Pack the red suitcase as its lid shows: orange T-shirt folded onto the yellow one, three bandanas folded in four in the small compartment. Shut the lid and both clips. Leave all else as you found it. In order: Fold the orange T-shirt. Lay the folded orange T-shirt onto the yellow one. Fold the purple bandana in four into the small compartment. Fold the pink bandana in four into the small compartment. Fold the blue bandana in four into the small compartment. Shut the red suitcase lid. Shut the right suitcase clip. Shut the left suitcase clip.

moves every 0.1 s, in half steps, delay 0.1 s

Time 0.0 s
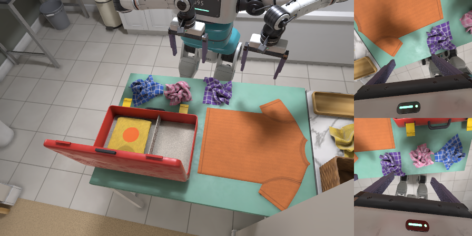C560 R492681435500600500409500540128e428630470 L565690414500600500408500540128e631625451

hold
B500500502
B500500508
B500500515
B500500523
B500500531
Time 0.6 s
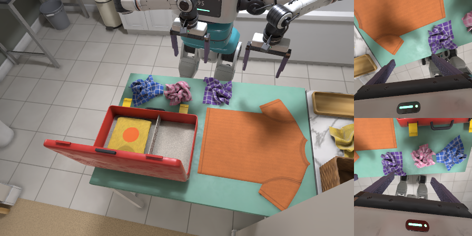C560 R494681434500600500407500538128e429630468 L569691416500600500407500537128e633625454

R502500500 L502500500 B500500538
B500500544
B500500551
L500500502 B500500557
B500500562
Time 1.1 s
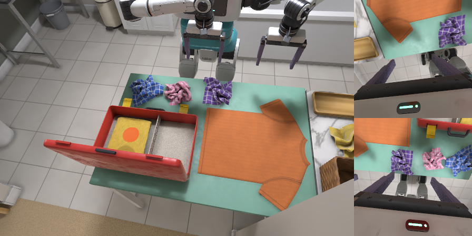C560 R510681431500600500402500522128e438630455 L586690425500600500402500522128e642625471

B500500567
B500500572
R502500500 B500500576
L502500500 B500500578
B500500580
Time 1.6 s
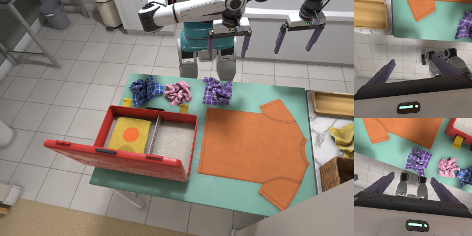C560 R535681431500600500400500495128e459630437 L610691447500600500400500495128e651625505

B500500582
B500500583
B500500583
B500500582
B500500581
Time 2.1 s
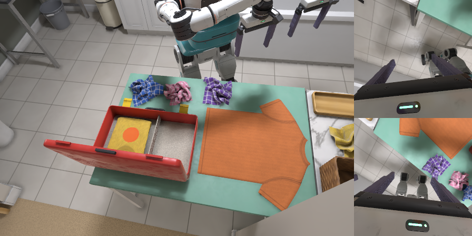C560 R563681441500600500407500464128e489630422 L629691478500600500407500464128e651625546

B500500579
B500500577
B500500573
B500500569
B500500564
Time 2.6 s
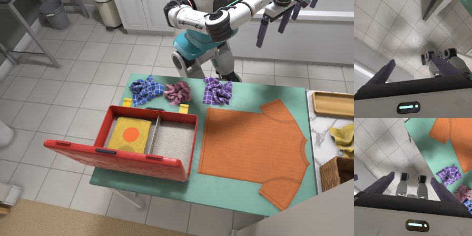C560 R585681456500600500421500439128e520630418 L638691512500600500421500439128e638625584

B500500559
B500500553
B500500547
R498500498 B500500541
L500500498 B500500534
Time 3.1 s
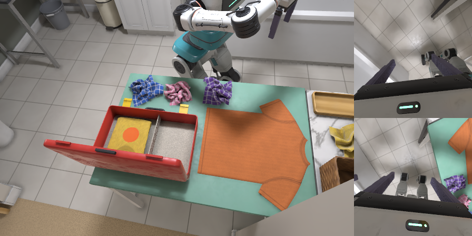C560 R597681471500600500435500424128e543630420 L637691536500600500435500424128e622625608

B500500526
B500500518
B500500510
L500500498
R500500498 B502500495
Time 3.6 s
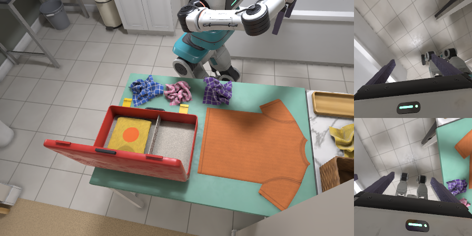C560 R601681477500600500441500419128e552630422 L636691545500600500441500419128e614625617

B504500486
B507500476
B510500468
L500500498 B512499460
R500500498 B514499453
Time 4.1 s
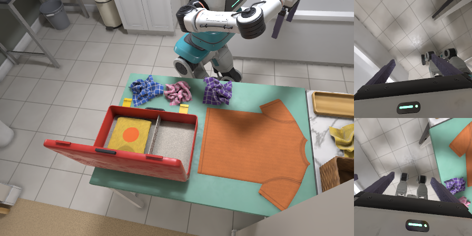C560 R599681468500600500435500424128e547630419 L640691533500600500435500424128e623625608

B516499446
B518499439
L500500498 B520499433
B522499428
B523499425
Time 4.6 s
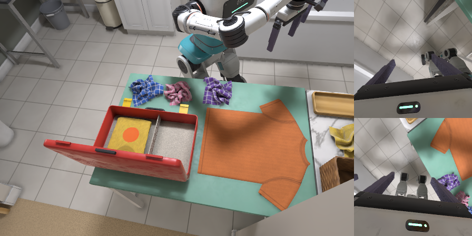C560 R592681445500600500419500441128e531630409 L646690499500600500419500441128e645624578

B523498422
R498500500 B524498420
B524498418
B524498418
R500500500 B524498419
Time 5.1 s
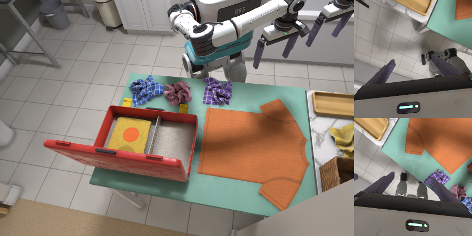C560 R574681418500600500405500468128e505630401 L642691453500600500405500468128e664624529

B524498422
B523499424
B521499428
B520499432
B519499438
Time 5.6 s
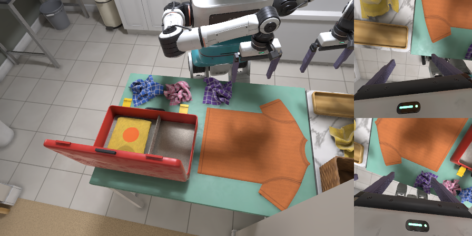C560 R551681398500600500400500496128e480630402 L626691412500600500400500496128e669624478

B517499444
B514499452
B512499459
R502500502 B510500467
R502500500 L502500500 B507500475
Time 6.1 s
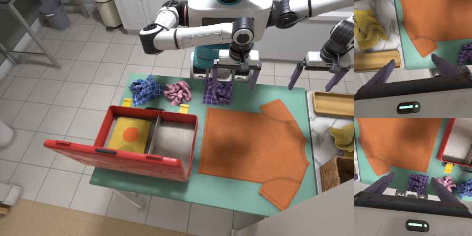C560 R532681389500600500401500515128e462630407 L609690389500600500401500515128e663624443

B505500484
L502500502 B502500493
R502500500
L502500502
hold
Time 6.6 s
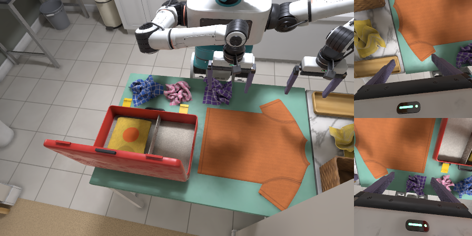C560 R529681388500600500402500519128e458630409 L605691384500600500402500519128e661625434

hold
R485498489492504504500
R471496480484506507500
R460494476479508509500e475470520
R456494473477508509500e476458526
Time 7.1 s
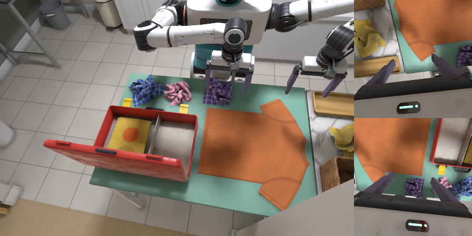C560 R525680385497600492403498522128e457629409 L605691384500600500402500519128e661625435

R454492471475508512500e477464523
R452492469475510514500
R450494467473512514500
R448494465471512514500
R446492463471510514500
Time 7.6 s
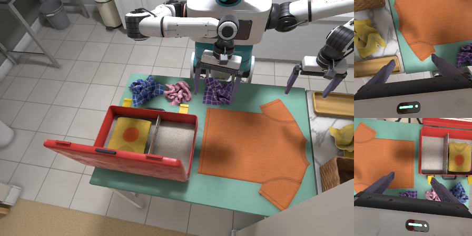C560 R512679376483594469406494532128e451621415 L605691384500600500402500519128e661625435

R444492463471510514500
R444492463471512514500
R444492463471512514500
R444492463469512514500
R446492463469510514500
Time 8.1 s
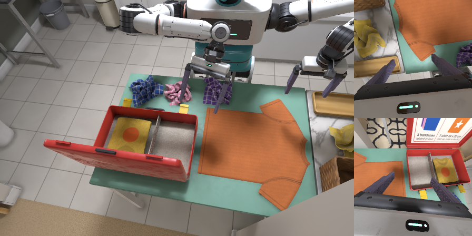C560 R496676366468579447410493544128e446618419 L605691384500600500402500519128e661625435

R446492465471510514500
R446492465473512514500
R450494467473512514500
R452494469473510514500
R454494471475508514500
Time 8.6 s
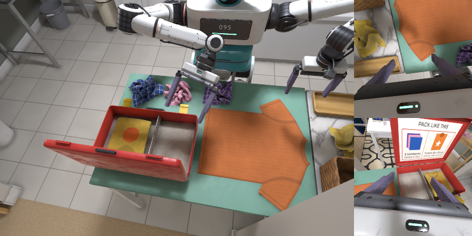C560 R482674356453557433416496555128e443617420 L605691384500600500402500519128e661625435

R456494471477508511500
R460494474479508509500
R465494478481508509500
R479498487
hold
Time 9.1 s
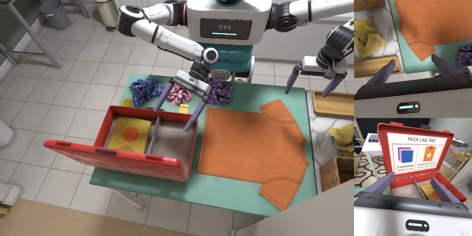C560 R471673349443538427421500561128e443619419 L605691384500600500402500519128e661625435

R500500500500500500500
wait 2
L502500498
L504500496498498502500
L505498492496494504500
L509498487496490506500e509512511
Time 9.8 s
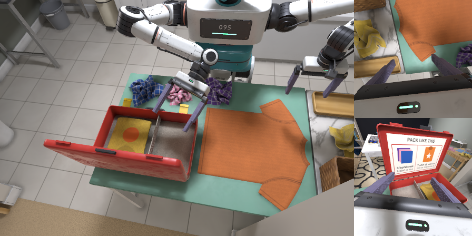C560 R471673349443538427421500561128e443619419 L606690384499600499402499518128e661625435

L513498481497488508500e511518511
L515498477495486512500e515528515
L514498475493484514500e517536517
L514500471493482514500e517540513
L514502467493482516500e517546511
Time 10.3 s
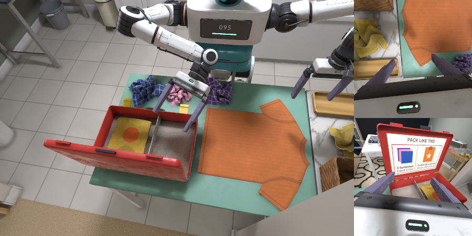C560 R471673349443538427421500561128e443619419 L609690378488599493401489505128e665632438

L514504463493482518500e514554505
L508508461493484518500e512556501
L501510458493484520500e508560494
L495512454493484522500e505564488
L485514453495488522500e499564480
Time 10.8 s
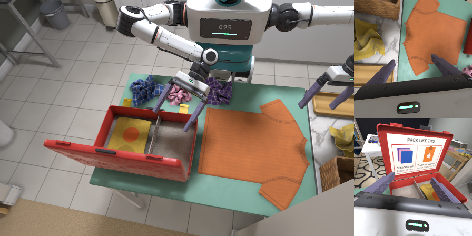C560 R471673349443538427421500561128e443619419 L611692367472595484405470491128e669647439

L475512449495490520500e494562466
L465512446495492518500e485556457
L454510443495498516500e479552449
L448510441495500512500e472542442
L444508439495502508500e466532436
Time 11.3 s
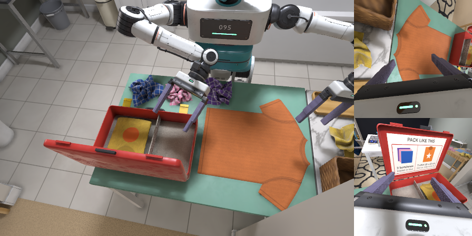C560 R471673349443538427421500561128e443619419 L602695353457588479413453487128e666664430

L442506437494506504500e460522430
L442506437494510498500e458510433
L444506437492512493500e456498435
L446502437489512487500e452488435
L452500439487512481500e450482439
